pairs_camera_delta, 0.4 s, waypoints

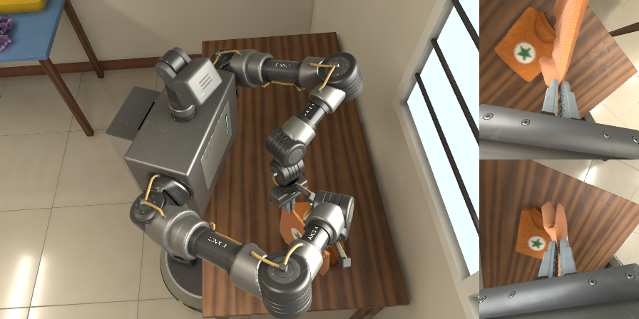R 238 257 1150, 0 48 88, -82 50 -27, 6. L 155 151 1221, 13 63 76, -82 50 -28, 6. Base. Camera 1427, -4 -53 -85

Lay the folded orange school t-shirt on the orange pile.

R: position x=-3 y=+2 z=-1 rotation rx=+0.0 ry=+0.1 rz=-0.1 grip=+1 | L: position x=-2 y=+1 z=-1 rotation rx=+0.1 ry=+0.1 rz=-0.1 grip=+1 | base forward=+13 left=+0 turn_left=+1.6
